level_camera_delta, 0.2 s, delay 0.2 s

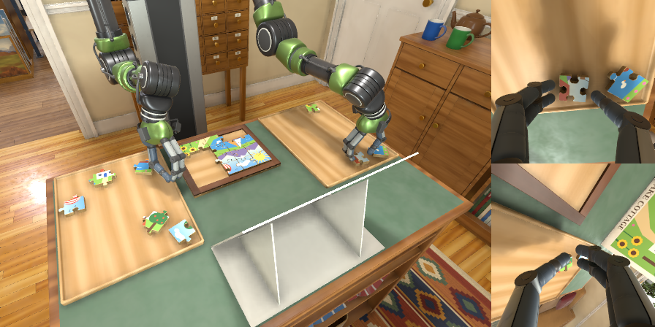R -182 508 505, 31 79 -52, 84 -49 -24, 9, tips 0 -13 146, 12 12 147, -12 13 147. L 363 547 653, -1 100 0, 96 1 28, 53, tips 0 36 145, 12 -35 147, -12 -35 147. Base. Camera 585, 1 68 74, 100 -2 0

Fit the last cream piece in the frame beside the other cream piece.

R480502443517456539556t500472500i500528500m500527500 L500497498501500500499t500500500i500500500m500500500 B500500500
